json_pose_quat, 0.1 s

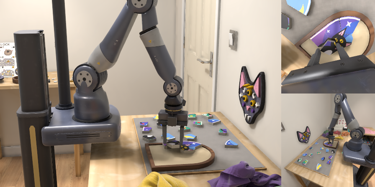R 373 -126 66, 0 0 -100, 94 -33 0, 53. Base. Camera 89 -1400 611, 12 96 -26, 99 -13 -1
{"arm": {"position": [0.373, -0.126, 0.066], "rotation": [0.001, 0.816, 0.578, 0.002], "gripper": 0.053}, "base": [0.000, 0.000, 0.000]}

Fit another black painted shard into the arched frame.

{"arm": {"position": [0.373, -0.126, 0.063], "gripper": 0.048}}
